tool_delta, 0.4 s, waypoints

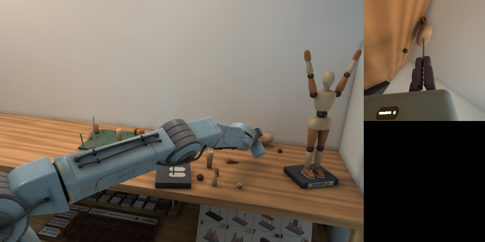R 296 457 1084, 48 34 80, -44 -70 56, 3. Camera 541, 1 34 94, 100 -2 0

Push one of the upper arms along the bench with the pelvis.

R503501496500500500497
